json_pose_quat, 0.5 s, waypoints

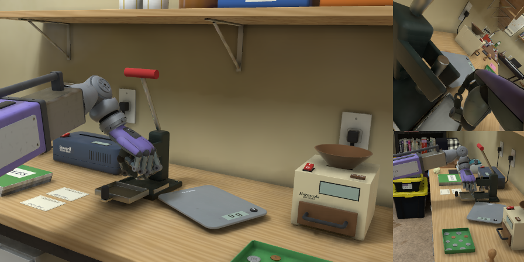R 662 21 57, 0 0 -100, 24 -97 0, 0, tips 18 34 104, 19 61 104, 7 33 73, -8 29 66, -17 31 58. Camera -91 -551 368, 86 48 -19, 50 -87 4
{"arm": {"position": [0.662, 0.021, 0.057], "rotation": [0.000, 0.992, 0.123, -0.003], "gripper": 0.000, "thumb": [0.018, 0.034, 0.104], "index": [0.019, 0.061, 0.104], "middle": [0.007, 0.033, 0.073], "ring": [-0.008, 0.029, 0.066], "little": [-0.017, 0.031, 0.058]}}

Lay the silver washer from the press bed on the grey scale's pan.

{"arm": {"position": [0.709, -0.088, 0.056], "rotation": [-0.001, 0.947, 0.323, 0.001], "thumb": [0.018, 0.037, 0.102], "index": [0.020, 0.056, 0.102], "middle": [0.007, 0.033, 0.074], "ring": [-0.008, 0.029, 0.065], "little": [-0.016, 0.031, 0.060]}}
